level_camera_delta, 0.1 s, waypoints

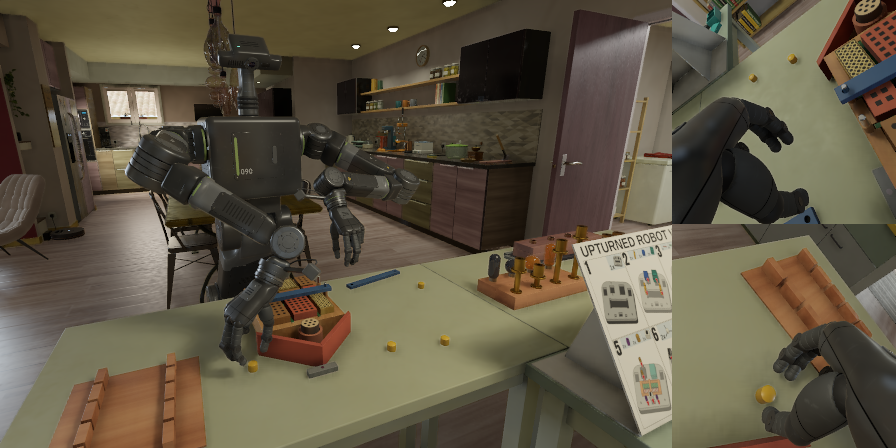R -168 421 616, -1 100 0, -73 0 -69, 35, tips 15 22 124, 24 72 125, 7 72 125, -10 40 66, -21 39 60. L 17 347 938, 0 100 -1, -51 0 86, 47, tips 15 -16 125, 24 -78 126, 6 -78 125, -10 -40 66, -22 -39 59. Base. Camera 462, 0 26 97, 100 1 0

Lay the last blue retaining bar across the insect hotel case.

R500500500500500500501t500501500i500500500m500500500r500500500l500500500 L549533551501501500501t500500500i500500500m500500500r500500500l501500499 B500500500
